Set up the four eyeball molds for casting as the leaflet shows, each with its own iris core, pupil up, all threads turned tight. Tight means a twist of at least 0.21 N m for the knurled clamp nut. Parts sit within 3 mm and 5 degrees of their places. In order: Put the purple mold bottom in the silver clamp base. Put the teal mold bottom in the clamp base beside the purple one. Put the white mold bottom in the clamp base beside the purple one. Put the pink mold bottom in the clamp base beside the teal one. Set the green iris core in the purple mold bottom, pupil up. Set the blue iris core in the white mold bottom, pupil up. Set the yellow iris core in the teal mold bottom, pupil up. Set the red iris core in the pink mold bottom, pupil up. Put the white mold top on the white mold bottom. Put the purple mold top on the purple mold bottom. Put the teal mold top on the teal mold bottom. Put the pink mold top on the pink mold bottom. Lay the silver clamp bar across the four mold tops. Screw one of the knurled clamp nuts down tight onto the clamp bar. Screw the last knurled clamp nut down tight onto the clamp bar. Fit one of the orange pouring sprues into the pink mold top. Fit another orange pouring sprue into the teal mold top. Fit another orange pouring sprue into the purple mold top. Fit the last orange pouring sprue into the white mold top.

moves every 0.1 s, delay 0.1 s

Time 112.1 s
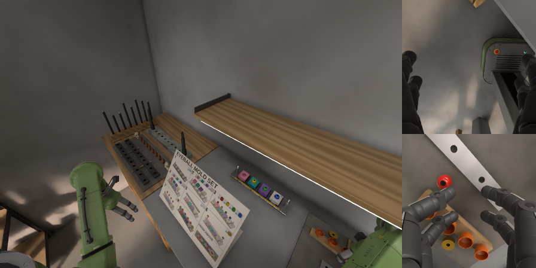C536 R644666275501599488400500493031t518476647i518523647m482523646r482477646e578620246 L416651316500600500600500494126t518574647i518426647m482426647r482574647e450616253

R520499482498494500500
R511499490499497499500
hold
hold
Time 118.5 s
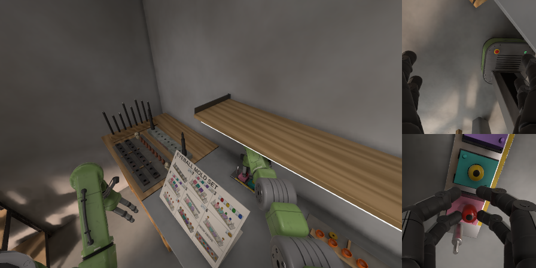C536 R574668381513599492453499412018t518483646i518517647m482517647r482483647e561598308 L417652315500600500600500494126t518574647i518426647m482426647r482574647e451617252

hold
Rm500492498
hold
hold
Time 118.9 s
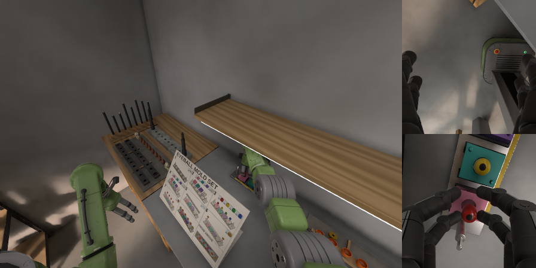C536 R574668382513599494454500411018t518483646i518517647m482517647r482483647e561598309 L416652315500600500600500494126t518574647i518426647m482426647r482574647e451617252

Rr500507497
R500500499
R501500499r500508497
hold
hold
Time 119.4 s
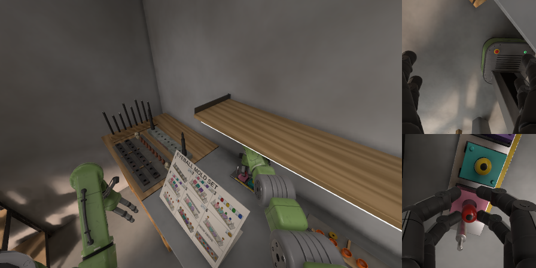C536 R574668382513599494454500411018t518483646i518517647m482517647r482483646e561598309 L417652315500600500600500494126t518574647i518426647m482426647r482574647e451617252

hold
R500502498e500506502
R500506498e500508502
R500508497m500492497e500505502
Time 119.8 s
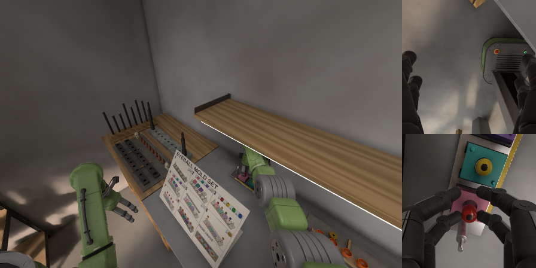C536 R574668382513599494454500411018t518483646i518517647m482517647r482483646e561598309 L417651315500600500600500494126t518574647i518426647m482426647r482574647e451616252

R500506498
R501506498
R500505498r500509498
R500503498
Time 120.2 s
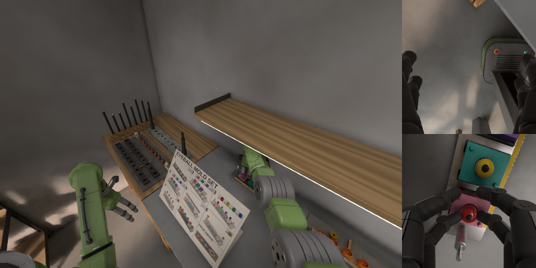C536 R574671382513599493454500411018t518483646i518517647m482517647r482483647e561599309 L417651315500600500600500494126t518574647i518426647m482426647r482574647e451616252

hold
hold
Rt500497500i500503500m500495497r500506497
Rt500494500i500506500m500499498r500502498
Rm500499498r500501498
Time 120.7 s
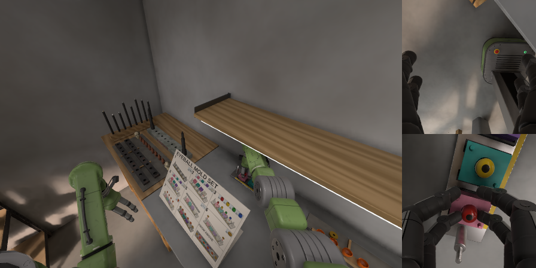C536 R574671382513599494454500411020t518482646i518518647m482518646r482483647e561600309 L417651315500600500600500494126t518574647i518426647m482426647r482574647e451616252

Rm500500498r500500498
Rm500500499r500499499
Rm500501500r500498500
Rr500498500
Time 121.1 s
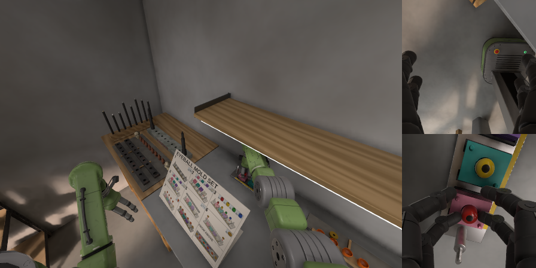C536 R574671382513599494454500411029t518477646i518523647m482519645r482481645e561600309 L417651315500600500600500494126t518574647i518426647m482426647r482574647e451616252

Rm500502501r500497501
Rm500503501r500497501
Rm500503501
R500498498m500502501
hold
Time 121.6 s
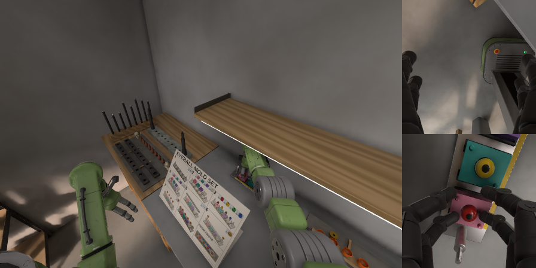C536 R574671382513599494454500411029t518477646i518523647m482522646r482478646e561600309 L417651315500600500600500494126t518574647i518426647m482426647r482574647e451616252

hold
hold
R501497499
R501492499
R500487498
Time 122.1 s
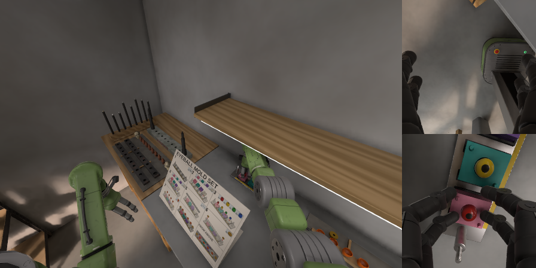C536 R574671382513599494454500411029t518477646i518523647m482523647r482478646e561599309 L417651315500600500600500494126t518574647i518426647m482426647r482574647e451616252

R500485498
R500487498
R500492498
hold
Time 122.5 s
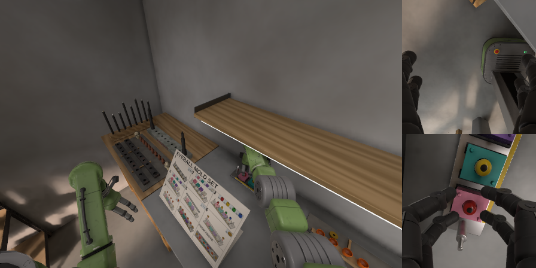C536 R574665382513599494454501411029t518477646i518523647m482523647r482478646e561598309 L417651315500600500600500494126t518574647i518426647m482426647r482574647e451616252

R500499498
hold
R501499497500500501500
R504499492500502503500
R507498484500504504500
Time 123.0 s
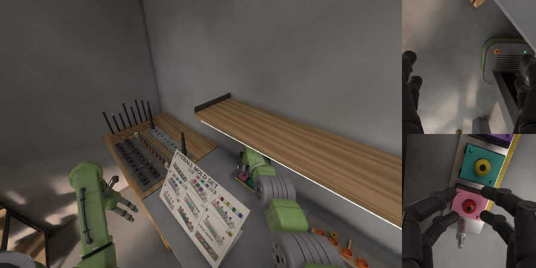C536 R574665382512599494454500411029t518477646i518523647m482523647r482478646e561598309 L417651315500600500600500494126t518574647i518426647m482426647r482574647e451616252

R511499475500506504500
R514499466500507503500t500497500i500503500m500503500r500496501
R517499457500508502500t500491500i500509500m500509500r500491501
R521499450500509501500t500487500i500513500m500514500r500486500
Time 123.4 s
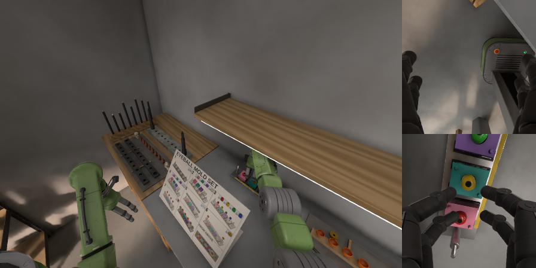C536 R578665373507600494447498415030t518477646i518523647m482523647r482477646e564606300 L416651315500600500600500494126t518574647i518426647m482426647r482574647e451616252

R525500448500509501500i500511500
R528500448500509501500
R530500448500509501500
R530500448500509500500m500501500r500499500
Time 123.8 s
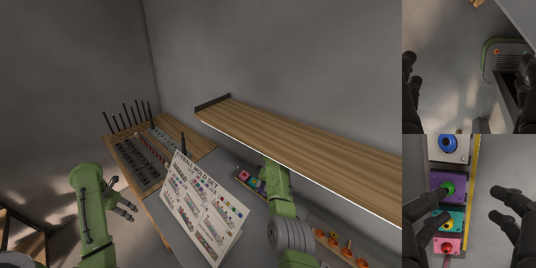C536 R590664350504600495436499423055t518464646i518536647m482536647r482464646e568617278 L416651316500600500600500494126t518574647i518426647m482426647r482574647e451616252

R529500449500509500500
R529500449500509500500
R530501449500509500500
R531501449500509499500
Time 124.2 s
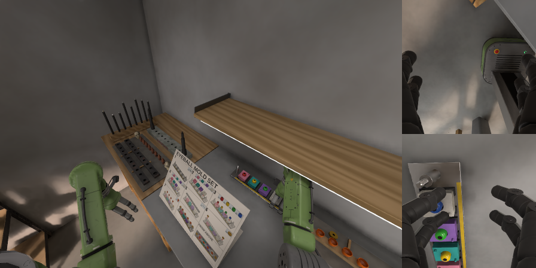C536 R600664332503600497428500431056t518464646i518536647m482536647r482464646e569620265 L416651316500600500600500494126t518574647i518426647m482426647r482574647e451616253

R531501449500509500500
R531501449500509500500
R530501449500508500500
R530501449500508499500
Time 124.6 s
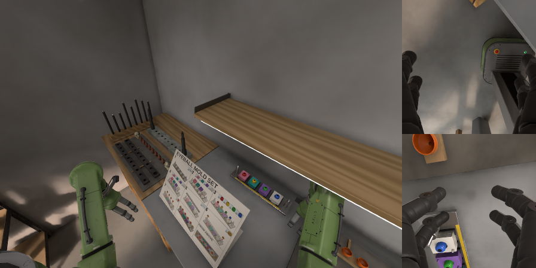C536 R615665309503600499418501442056t518464646i518536647m482536647r482464646e568622250 L416651316500600500600500494126t518574647i518426647m482426647r482574647e451616253

R530501449500509500500
R530502449500509500500
R531501449500509500500
R531501449500509500500
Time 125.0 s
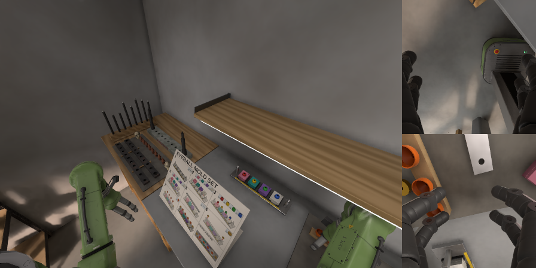C536 R626665291502600500413502451056t518464646i518536647m482536647r482464646e567623244 L417651316500600500600500494126t518574647i518426647m482426647r482574647e451616253

R531501448500509500500
R530501448500509500500
R530500448499509500500
R529500448499509500500
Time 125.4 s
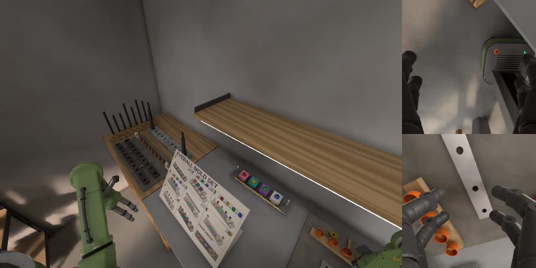C536 R640665268501600501407502464056t518464646i518536647m482536647r482464646e571622240 L416651316500600500600500494126t518574647i518426647m482426647r482574647e450616253

R527501448500509500500
R527501447500508500500
R526500446499508500500
R525500446499509500500
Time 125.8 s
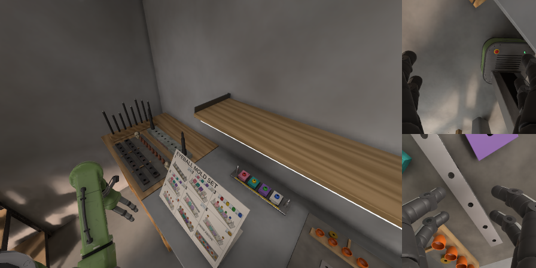C536 R651666247500600501403501476056t518464646i518536647m482536647r482464646e578621237 L416651316500600500600500494126t518574647i518426647m482426647r482574647e450616253

R521501449499509500500
R518500453499507500500
R514500461499506500500
R511500467499505499500
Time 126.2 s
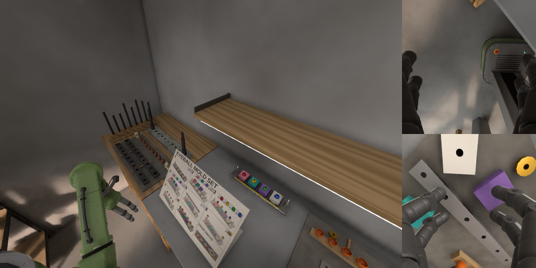C536 R660666227499600501401500487056t518464646i518536647m482536647r482464646e586619232 L416651316500600500600500494126t518574647i518426647m482426647r482574647e450616253

R508500473499504499500
R506499479499503500500
R503499488
R501499495
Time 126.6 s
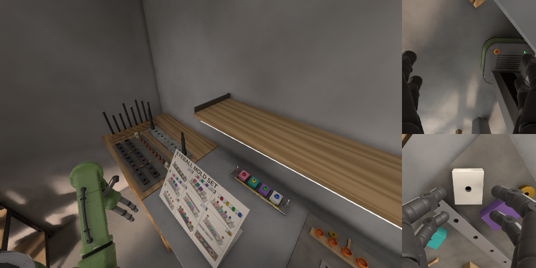C536 R663666218499600500400500492056t518464646i518536647m482536647r482464646e589619229 L416651316500600500600500494126t518574647i518426647m482426647r482574647e450616253

hold
hold
hold
hold
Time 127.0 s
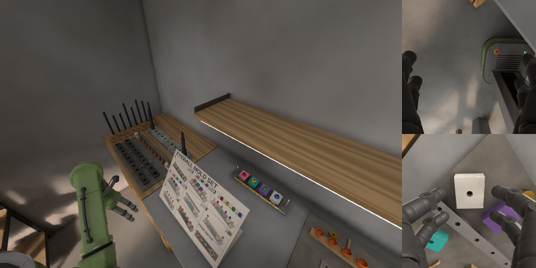C536 R663666217500600500400500492056t518464646i518536647m482536647r482464646e589619229 L416651316500600500600500494126t518574647i518426647m482426647r482574647e450616253

R499500500
Re496492500
hold
R499499500e497495500
Re498497500
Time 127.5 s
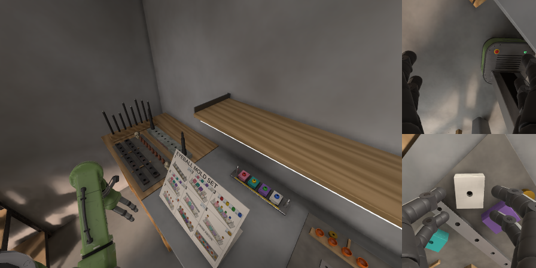C536 R663666217500600500400500492056t518464646i518536647m482536647r482464646e589618229 L416651316500600500600500494126t518574647i518426647m482426647r482574647e450616253

R499499500
R499503500
R498510500
R499516500
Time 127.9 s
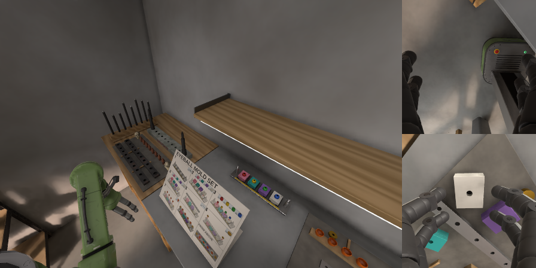C536 R663667217500600500400500492056t518464646i518536647m482536647r482464646e589617229 L416651316500600500600500494126t518574647i518426647m482426647r482574647e450616253

R499519500
R499519500
R499516500
R499510500500501499500
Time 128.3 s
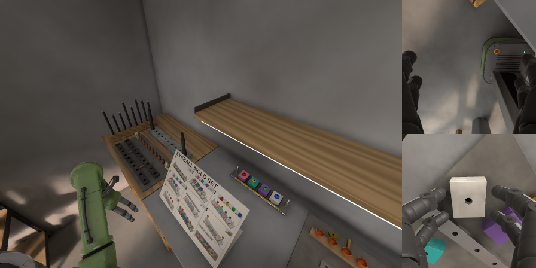C536 R663675217499600500400499492056t518464646i518536647m482536647r482464646e588622229 L416651316500600500600500494126t518574647i518426647m482426647r482574647e450616253

R499504499
hold
hold
Rt500505500i500495500m500495500r500505500
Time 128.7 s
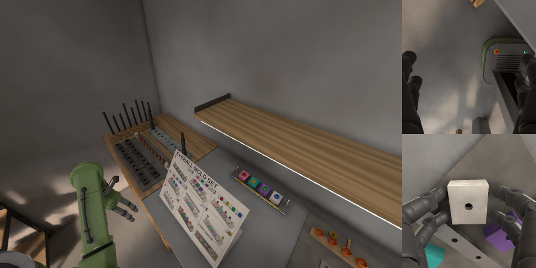C536 R663677217500600500400500493056t518464646i518536647m482536647r482464646e587622229 L416651316500600500600500494126t518574647i518426647m482426647r482574647e450616253

hold
Rt500505500i500495500m500495500r500505500
Rt500504500i500495500m500495500r500505500
Ri500495499m500495499r500505499
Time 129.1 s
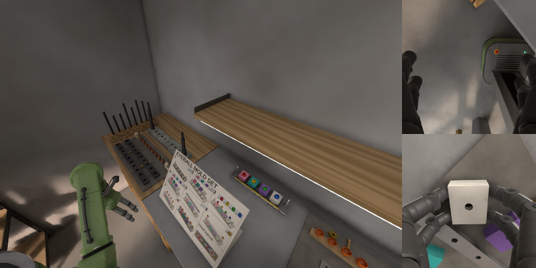C536 R663677217500600500400500493046t518469647i518531647m482531647r482469646e587622229 L416651316500600500600500494126t518574647i518426647m482426647r482574647e450616253

Rt500511497i500484496m500484496r500516496
Rt500519494i500473491m500474492r500526492
hold
Rt500516496i500477493m500478494r500522494
Rt500514496i500479494m500480494r500519494
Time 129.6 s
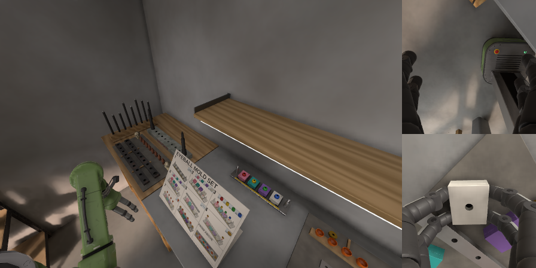C536 R663677217500600500400500493043t518471646i518529646m482529646r482471646e587622229 L416651316500600500600500494126t518574647i518426647m482426647r482574647e450616253

Rt500512497i500481495m500482495r500518495
Rt500511497i500483495m500483496r500516496
Ri500483496m500484496
R500500500i500484496r500515496
R499496500t500510497m500485496
R499490500
R499483499
R499478499
R499477499t500512497i500483495m500483495r500516495
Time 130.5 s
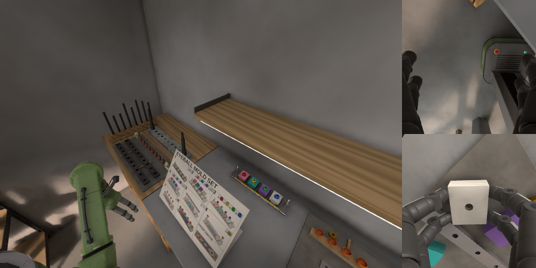C536 R663673217500600500400500493043t518471646i518529646m482529646r482471646e587620229 L416651316500600500600500494126t518574647i518426647m482426647r482574647e450616253

R500481500
R500488500i500482495r500517495
Rr500517496
Rm500483495
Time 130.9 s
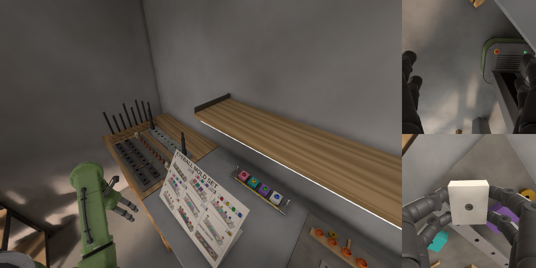C536 R663666217500600500400500493043t518471646i518529646m482529646r482470646e588618229 L416651316500600500600500494126t518574647i518426647m482426647r482574647e450616253

hold
hold
R497498509500501500500
R495498520500503500500
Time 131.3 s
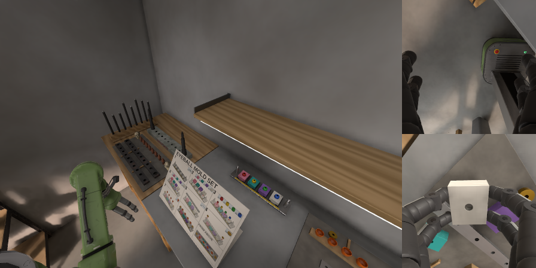C536 R663666218500600500400500494043t518471646i518529646m482529646r482470646e588618230 L416651316500600500600500494126t518574647i518426647m482426647r482574647e450616253

R491498533500505500500
R488499542500507500500
R483499549500508500500
R480498551501509500500
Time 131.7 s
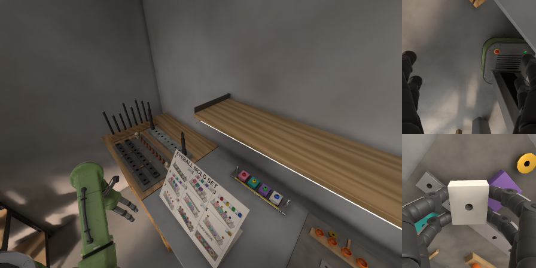C536 R659666232500600499400500502043t518471646i518529646m482529646r482470646e584619233 L416651316500600500600500494126t518574647i518426647m482426647r482574647e450616253

R477498551501509501500
R475498551501509501500
R473498549500509500500
R471498548501509500500
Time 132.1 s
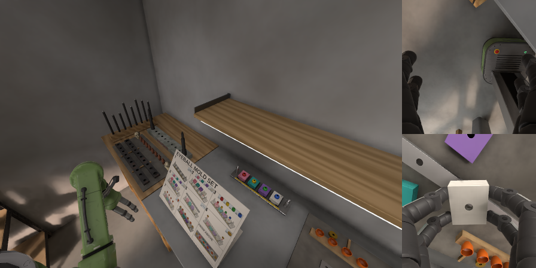C536 R649665254500600499401500514043t518471646i518529646m482529646r482470646e577622238 L416651316500600500600500494126t518574647i518426647m482426647r482574647e450616253

R469498547501509501500
R468499547501509501500
R467499546501509501500
R467498546501509501500
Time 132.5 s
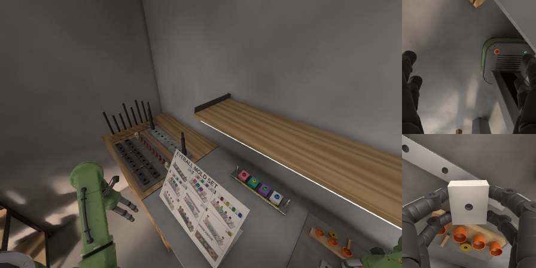C536 R635665276501600499404501529043t518471646i518529646m482529646r482470646e570625242 L417651316500600500600500494126t518574647i518426647m482426647r482574647e451616253

R466498546501509500500
R466498545501509500500
R467499545501509501500
R467498546501510501500
